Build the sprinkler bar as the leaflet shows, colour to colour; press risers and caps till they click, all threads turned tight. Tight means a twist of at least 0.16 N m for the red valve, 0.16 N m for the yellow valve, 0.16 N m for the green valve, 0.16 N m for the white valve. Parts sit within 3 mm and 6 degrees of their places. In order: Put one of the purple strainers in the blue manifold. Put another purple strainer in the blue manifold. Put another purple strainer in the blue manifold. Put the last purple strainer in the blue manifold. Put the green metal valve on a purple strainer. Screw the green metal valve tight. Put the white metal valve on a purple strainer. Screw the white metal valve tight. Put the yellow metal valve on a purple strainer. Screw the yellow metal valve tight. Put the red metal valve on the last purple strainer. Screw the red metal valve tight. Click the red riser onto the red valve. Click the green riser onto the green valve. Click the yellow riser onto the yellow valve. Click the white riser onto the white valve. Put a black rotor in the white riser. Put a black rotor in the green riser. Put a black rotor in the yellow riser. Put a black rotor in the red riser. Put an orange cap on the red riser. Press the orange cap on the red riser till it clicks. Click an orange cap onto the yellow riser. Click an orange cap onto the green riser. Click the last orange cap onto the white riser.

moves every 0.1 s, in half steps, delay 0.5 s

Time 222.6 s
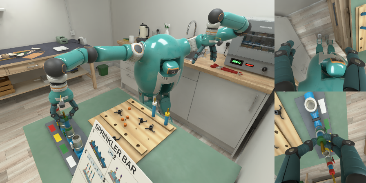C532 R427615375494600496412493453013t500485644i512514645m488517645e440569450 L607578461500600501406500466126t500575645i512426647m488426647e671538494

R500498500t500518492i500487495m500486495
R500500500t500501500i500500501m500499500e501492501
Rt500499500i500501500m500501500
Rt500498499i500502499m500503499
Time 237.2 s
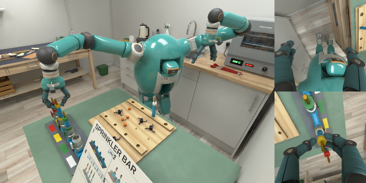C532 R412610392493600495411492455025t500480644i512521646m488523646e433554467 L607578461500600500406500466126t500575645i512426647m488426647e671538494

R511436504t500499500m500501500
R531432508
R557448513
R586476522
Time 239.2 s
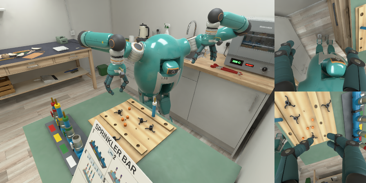C532 R483601410492600496411491455034t500474645i512525646m488525647e435553464 L607578461500600500406500466126t500575645i512426647m488426647e671538494

R598534523
R588536521e569522442
R571538517500500500500e559508458
R545538511e537508475
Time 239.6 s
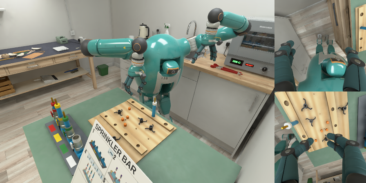C532 R506606416491600495411490455034t500474645i512525646m488525647e443560448 L607577461500600500406500466126t500575645i512426647m488426647e671538494

R521528506
R507514502
hold
hold
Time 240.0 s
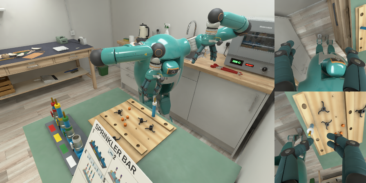C532 R530614422491600496411490455034t500474645i512525646m488525647e462567430 L607578461500600500406500466126t500575645i512426647m488426647e671538494

hold
R496522501
R494544502
R496548501
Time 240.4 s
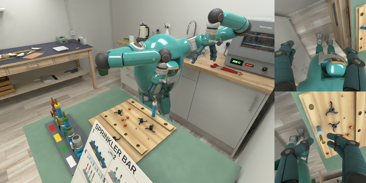C532 R534619423491600496411490455034t500474645i512525646m488525647e465568428 L607578461500600500406500466126t500575645i512426647m488426647e671538494

R499538499t500504500i500496500m500495500
R500524500t500508500i500493500m500492500
Rt500504499i500497499m500496499
R500502500t500502500i500498500m500497500
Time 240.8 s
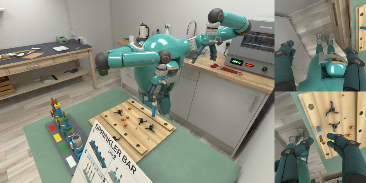C532 R534624423491600496411490455034t500474645i512525646m488525647e464570429 L607578461500600500406500466126t500575645i512426647m488426647e671538494

Rt500504500i500496500m500495500
Rt500503501
Rt500504500i500496500
Rt500503499i500499500m500497499
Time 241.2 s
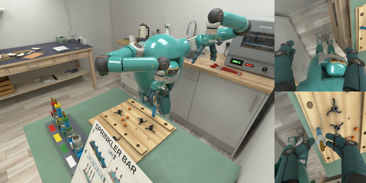C532 R533629423492600496411491455023t500480645i512520646m488520647e463573429 L607578461500600500406500466126t500575645i512426647m488426647e671538494

Rt500508496i500495498m500494497
Rt500513494i500491496m500489495
Rt500513494i500491496
R499496501t500513495i500490497m500488496
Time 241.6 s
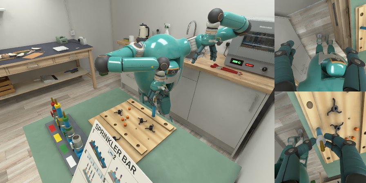C532 R534629423492600496411491455018t500481646i512517647m488517647e463573429 L607578461500600500406500466126t500575645i512426647m488426647e671538494

R494478500i500491497
R485458495t500509497i500494498m500492498
R454454482
R425460473
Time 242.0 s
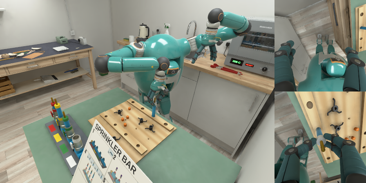C532 R534629423492600496411491455015t500483644i512516646m488516646e463573429 L607578461500600500406500466126t500575645i512426647m488426647e671538494

R410468470
R407472467
R409476466500498500500
R407478467
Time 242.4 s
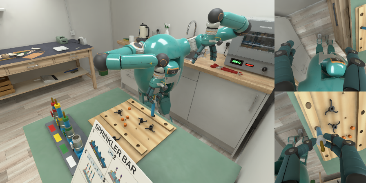C532 R529622421492600496411490455016t500483645i512516646m488516646e459569432 L608578461500600500406500466126t500575645i512426647m488426647e671538494

R406478466
R406480466
R414484469
R422486473
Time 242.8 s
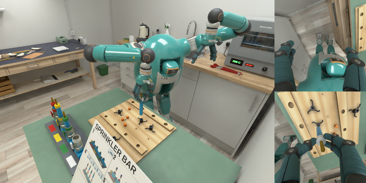C532 R509616414492600496411491454016t500483645i512516646m488516646e445562446 L607578461500600500406500466126t500575645i512426647m488426647e671538494

R440490478
R460492485
R479496492
hold
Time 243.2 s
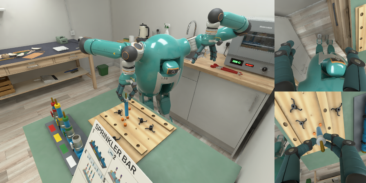C532 R488612407492600496412491454016t500483645i512516646m488516646e437556459 L607578461500600500406500466126t500575645i512426647m488426647e671538494

hold
hold
hold
B501500500
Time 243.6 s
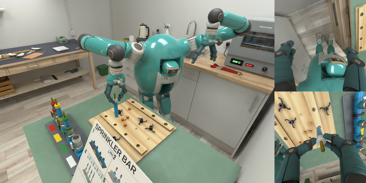C532 R479610403492600496412491454016t500483645i512516646m488516646e436555462 L607578461500600500406500466126t500575645i512426647m488426647e671538494

B508504500
R500500500 B522510499
B536516498
B544520497
B546521497
B541519498
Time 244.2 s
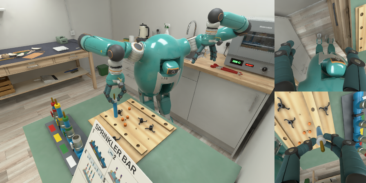C532 R479610403491600496412491454016t500483645i512516646m488516646e436554462 L607578461500600500406500466126t500575645i512426647m488426647e672538493

B531514499
B516507499
hold
hold
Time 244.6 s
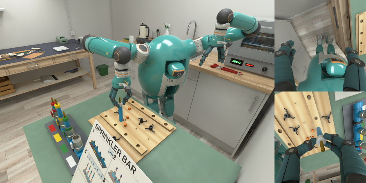C532 R491610390491600496411490455016t500483645i512516646m488516646e449554449 L620578447500600501406500467126t500575645i512426647m488426647e685538478

hold
hold
hold
hold
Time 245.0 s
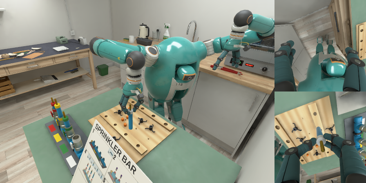C532 R500610381491600496411490455016t500483645i512516646m488516646e456554442 L629578437499600501406500467126t500575645i512426647m488426647e692538471

hold
hold
hold
R497498497
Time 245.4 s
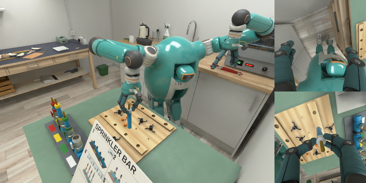C532 R498610382491600496411490455016t500483645i512516646m488516646e456554443 L628578439500600500406500467126t500575645i512426647m488426647e691538471

R479494492
R457488485
R435482478
R421478471
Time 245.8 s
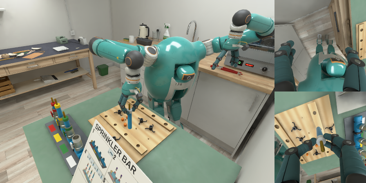C532 R498610382491600496411490455016t500483645i512516646m488516646e456554442 L627578439500600500406500467126t500575645i512426647m488426647e691538471

R416476468
R416476468
R416474468i500495499m500491497
R416476468499498501500t500511496i500494498m500490496
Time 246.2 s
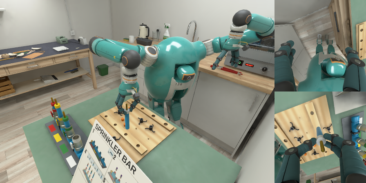C532 R492608380491600496411491455016t500483645i512516646m488516646e455553445 L628578439500600500406500467126t500575645i512426647m488426647e691538471

R414476466
R416476468t500510496i500494498
R424478471499500501500t500511496i500493498
R435482475t500513495i500492497m500489496
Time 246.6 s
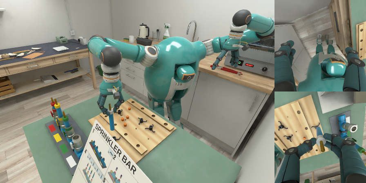C532 R473603372492600496411491455016t500483645i512516646m488516646e455553445 L628578439500600500406500467126t500575645i512426647m488426647e691538471

R449486481t500515494i500490497m500487495
R464490486
R481494493t500514494
R495498497500500500500
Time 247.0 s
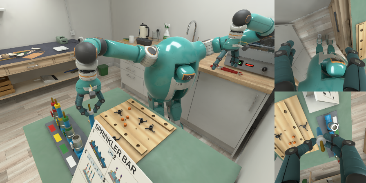C532 R457598366492600496411491455016t500483645i512516646m488516646e456555441 L628578439500600500406500467126t500575645i512426647m488426647e691538471

Rt500512495i500493497m500489496
Rt500509496i500494498m500491497
R499500499
R493506493499500501500
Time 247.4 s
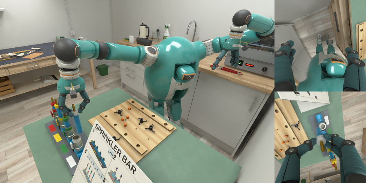C532 R445595361492600496411491455015t500484645i512516646m488516646e458558435 L628578439500600500406500467126t500575645i512426647m488426647e691538471

R488510484497500503500
R490514485
R494514490497500500500
R496510496
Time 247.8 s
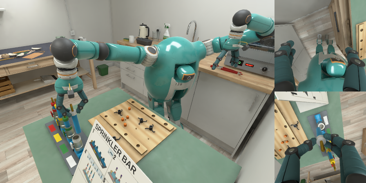C532 R444595361492600496411491455016t500483645i512516646m488516646e459558435 L628578439500600500406500467126t500575645i512426647m488426647e691538471

R497508500
R499510501
R499512501
R499512501
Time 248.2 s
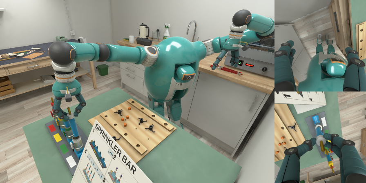C532 R442597358491599494412489455016t500483645i512516646m488516646e460559433 L628578439500600500406500467126t500575645i512426647m488426647e691538471

R500510500
hold
hold
hold
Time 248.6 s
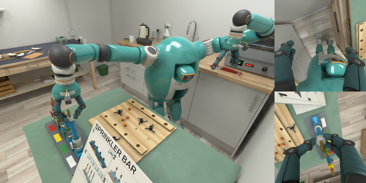C532 R442600358491599494411489455016t500483645i512516646m488516646e459560433 L628578439500600500406500467126t500575645i512426647m488426647e691538471

R500508500t500516493i500489496m500486495
R500516500t500524489i500483493m500480492
R500518500t500524488m500480491
R500518500t500524488i500482492m500479491
R500518500
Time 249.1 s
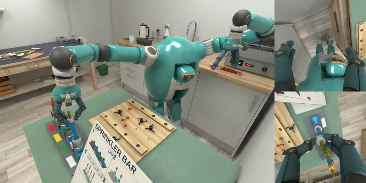C532 R442601358491599494411489455016t500483645i512516646m488516646e459560434 L628578439500600500406500467126t500575645i512426647m488426647e691538471

R500520500
R500526500t500526486i500480491m500476489
R499534499t500529484i500477490m500474488
R499542499t500532481i500474488m500472487
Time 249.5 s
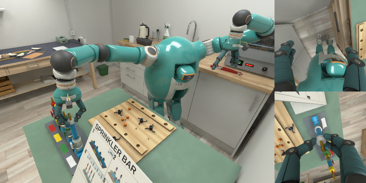C532 R442604358491599494411489455014t500484644i512515646m488516646e458561435 L628578439500600500406500467126t500575645i512426647m488426647e691538471

R497546497
R497546497
hold
hold
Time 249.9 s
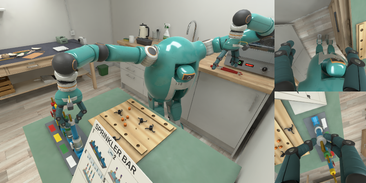C532 R442606358491599492411488455013t500485644i512515645m488516646e458560436 L628578439500600500406500467126t500575645i512426647m488426647e691538472

hold
R497532497
R497516497
R497504497
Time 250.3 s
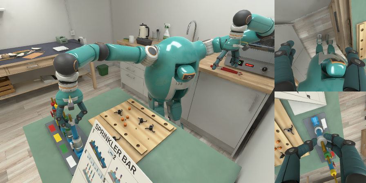C532 R442606358490599491411487456013t500486643i512516645m488516645e457560436 L628578439499600500406500467126t500575645i512426647m488426647e691538471

R499492499
R499490501
Rt500530483i500475489m500474488
Rt500531482i500475488m500474487
Rt500532480i500474487m500472486
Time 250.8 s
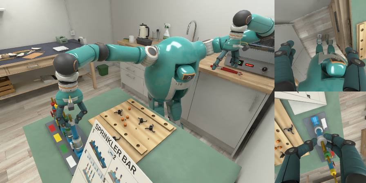C532 R442606358490599493411488455013t500486643i512516645m488516646e458561435 L628578439500600501406500467126t500575645i512426647m488426647e691538471

hold
hold
R500496500t500518492i500486495m500486495
R500498500t500501500i500500501m500500501
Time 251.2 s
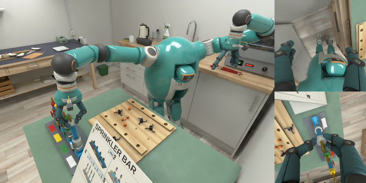C532 R442605358491599494412489455013t500485644i512515646m488516646e458561435 L627577439500600500406500467126t500575645i512426647m488426647e691538471

Rt500499500i500502500m500501500
Rt500498499i500502499m500502499
Rt500497499i500503499m500503499
R501502501t500495500i500507500m500507500
Rt500493501
Rt500495501
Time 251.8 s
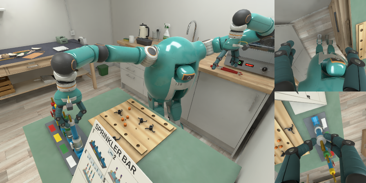C532 R442605358491599493411489455016t500483645i512516647m488517647e458561435 L628577439500600500406500467126t500575645i512426647m488426647e691538472

hold
hold
R500474500
R503446500t500502500i500498500m500498500
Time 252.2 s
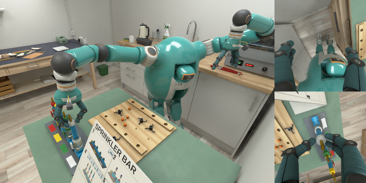C532 R442605358491599493411489455028t500477645i512522646m488523647e458561435 L628578439500600500406500467126t500575645i512426647m488426647e691538471

R512430505t500505499i500495499m500495499e513482491
R528432513501502501500t500502500i500498500m500498500
R554466525501506501500t500507498i500494498m500494498
R577512533499508501500t500499501i500501501m500501501
R585540539501508501500i500501501m500501501
